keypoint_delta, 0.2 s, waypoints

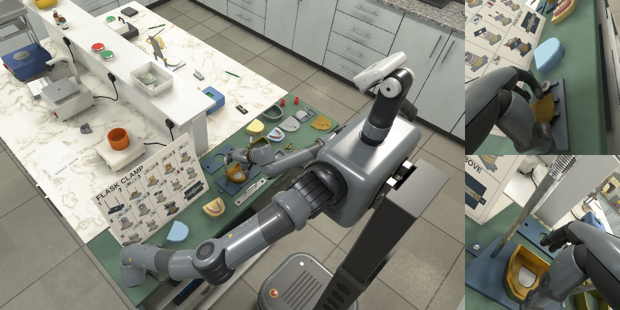R 23 1210 911, -4 100 6, -71 -7 70, 93, tips 17 -8 123, 29 101 125, 6 102 125, -18 102 121. L -297 1266 519, -8 99 8, -16 7 -98, 23, tips 17 -19 107, 26 -74 109, 6 -44 69, -13 -40 61. Base. Camera 2180, 0 78 63, 100 0 0

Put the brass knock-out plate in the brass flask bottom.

R505438504490499507507500492t500506500i500496500m500495500r500494500 L513472510502499515497501485t501496500i500504499m500500499r500499500 B500500499
